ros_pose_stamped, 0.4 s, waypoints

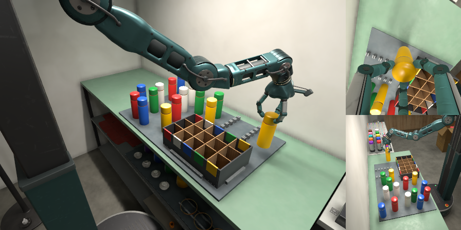R 638 -251 220, 1 0 -100, -100 8 -1, 47, tips 0 -31 152, 28 16 152, -28 16 152. Base. Camera -94 -522 632, 54 66 -52, 78 -63 0
pose: {position: {x: 0.6377, y: -0.2512, z: 0.2204}, orientation: {x: -0.678, y: 0.735, z: -0.003, w: 0.003}}
gripper: {position: 0.0470}
thumb: {thumb_x: 0.0000, thumb_y: -0.0307, thumb_z: 0.1521}
index: {index_x: 0.0285, index_y: 0.0164, index_z: 0.1518}
middle: {middle_x: -0.0276, middle_y: 0.0159, middle_z: 0.1521}
base: {forward: 0.0000, left: 0.0000, turn_left: 0.000}

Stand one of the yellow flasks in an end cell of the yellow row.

pose: {position: {x: 0.5539, y: -0.2270, z: 0.2819}, orientation: {x: -0.679, y: 0.734, z: -0.002, w: 0.001}}
gripper: {position: 0.0326}
thumb: {thumb_x: 0.0000, thumb_y: -0.0167, thumb_z: 0.1474}
index: {index_x: 0.0112, index_y: 0.0069, index_z: 0.1453}
middle: {middle_x: -0.0102, middle_y: 0.0063, middle_z: 0.1455}
base: {forward: -0.0001, left: 0.0000, turn_left: 0.000}
